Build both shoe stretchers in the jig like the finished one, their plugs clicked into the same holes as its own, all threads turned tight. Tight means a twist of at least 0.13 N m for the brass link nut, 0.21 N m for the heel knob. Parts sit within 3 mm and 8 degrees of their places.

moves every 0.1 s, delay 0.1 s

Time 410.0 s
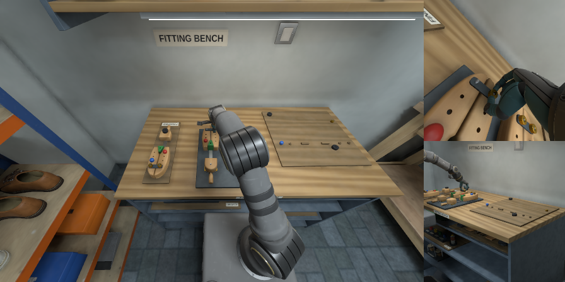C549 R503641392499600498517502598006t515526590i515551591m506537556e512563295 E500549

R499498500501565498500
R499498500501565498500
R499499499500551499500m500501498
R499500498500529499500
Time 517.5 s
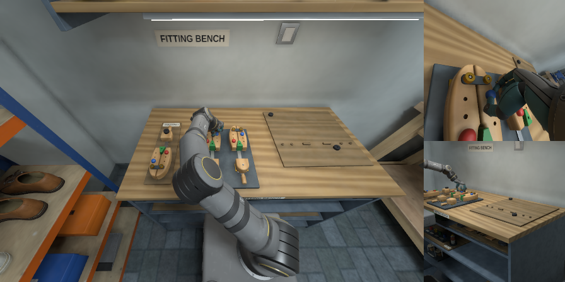C549 R506641383500600500570500571007t515524591i515552592m505537554e492574286 E500549

Rt501505498i501494497
Rt501508496i502491495
Rt501510496i502490495m500500499
R501501500t501511495i502489495m500500498
R501502500
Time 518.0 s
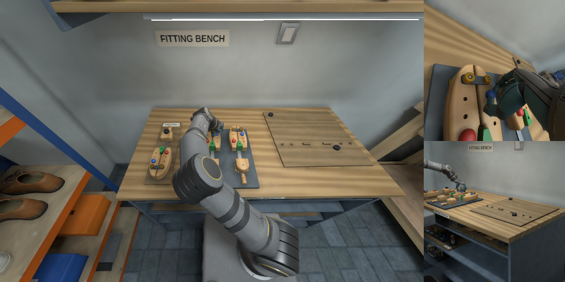C549 R506641383500600500570500571007t515524591i515552592m505537555e492574286 E500549

R501503500t501512495i502488494
R501505500t502514493i503486492
R501506500t502517492i503484491
R501508500t502519490i504482489
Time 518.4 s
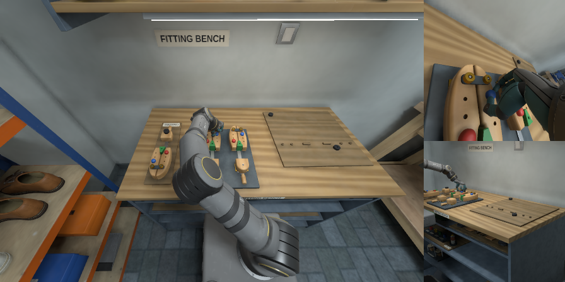C549 R506641383500600500570500571007t515524591i515552592m505537553e492574287 E500549

R501509500t502521489i504481488
R501510501t502523487i504479486
R501511501t503522487m500501499
R501512501
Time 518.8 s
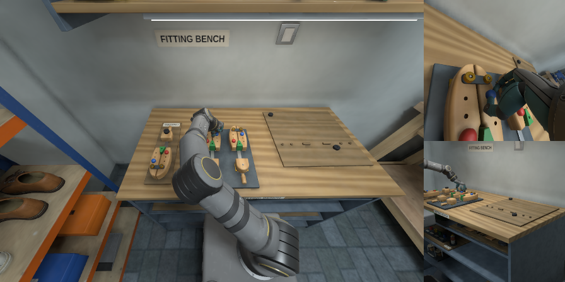C549 R506642383500600501570500571007t515524590i515552591m505537553e491574287 E500549

R501513501
R501514501
hold
hold
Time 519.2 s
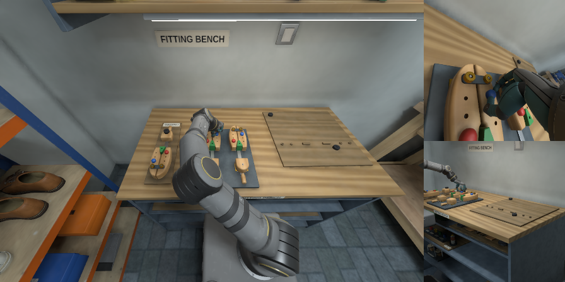C549 R506642384500600501570499571008t515524590i515552591m505538552e491574288 E500549

R501509501t502519491i504482490
R501505501t502516493i503484492
R501502501t502514494i503486493
R501500501t501512495i502488494
R501498500t501511495i502489495
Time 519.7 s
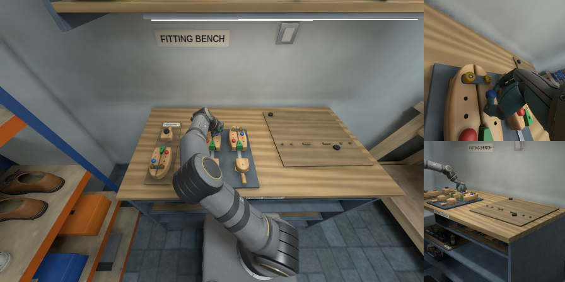C549 R506641383500600500570500571008t515524591i515552591m505538552e492574287 E500549

R501497500t501510495
Rt501508496i502491496
Rt501507497i502493497
Rt501508496i502492496
hold
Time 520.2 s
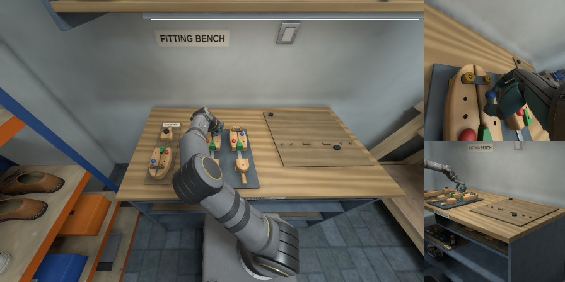C549 R506641382500600500570500571008t515524591i516551592m505538552e492574286 E500549

Rt500509496
Rt500507497i500493497
Rt500502499i500498499
R501498501t500499500i500501500
Ri501502500
R501499500t500497500i500503500
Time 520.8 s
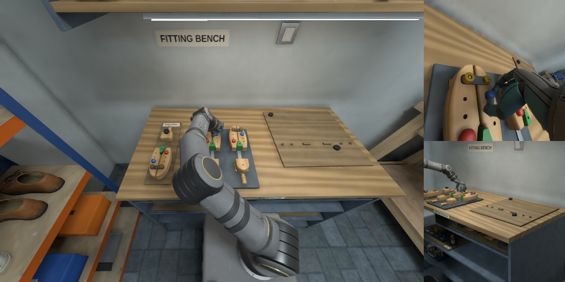C549 R506641383500600500570500571008t515524591i515551592m505538552e492574286 E500549

Rt499494500i499507500m500499503
Rt499490500i498511499m500498506
Rt499490500i498512499m500498506
Rt499495499m500499506
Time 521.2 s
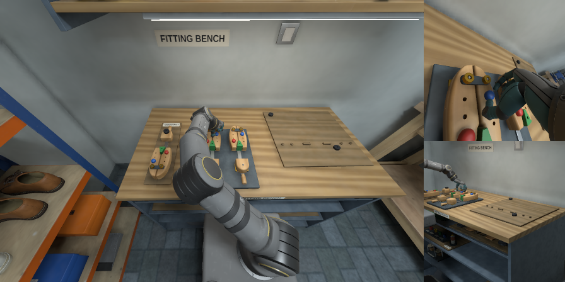C549 R506641383500600500570500571017t514518591i515558592m505537555e492574286 E500549

Rm500500504
Rm500501503
hold
R501499500
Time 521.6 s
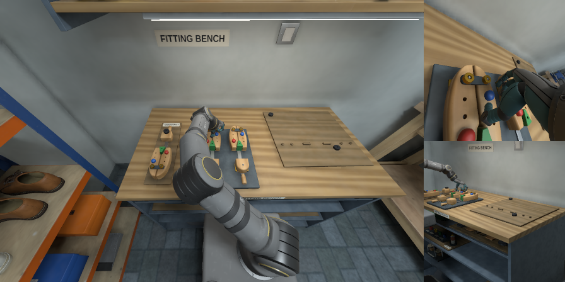C549 R506641383500600500570500571026t513513590i513567592m505537562e492574286 E500549

R501496500i500499500
R502492500
R507488500500499500500
R516486499500497500500
R532486496500494500500
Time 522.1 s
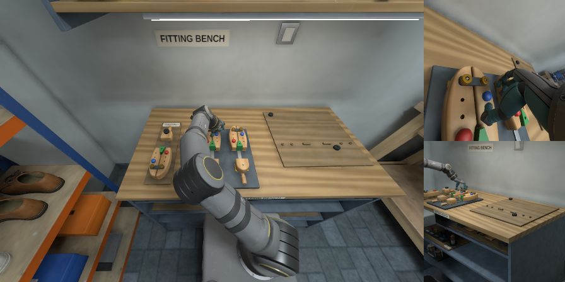C549 R507638383500600500570500571026t513513590i513566592m505537562e493572286 E500549

R549487493500491500500
R564490491500489500500
R574492490500487500500
R579495490500486500500
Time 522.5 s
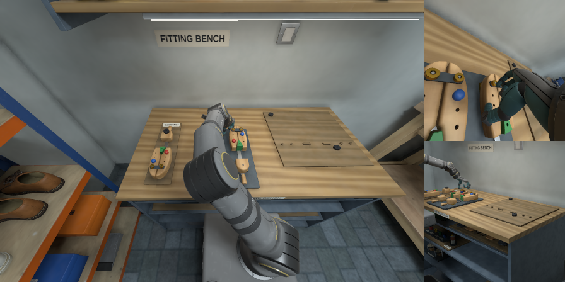C549 R522634381500600500563500578026t513513590i513566592m505537562e501563284 E500549

R580496489500485500500
R580498489500485500500
R580499489500486500500
R579499490500486500500
